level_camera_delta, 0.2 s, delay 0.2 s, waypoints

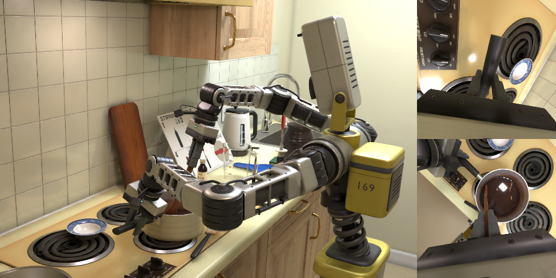R -32 431 1388, -26 96 -12, -45 0 89, 9. L -187 581 1247, -37 91 19, -78 -42 47, 23. Base. Camera 673, 1 25 97, 100 -4 0

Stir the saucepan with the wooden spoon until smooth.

R499500500500500500491 L500500500500500500494 B500500500
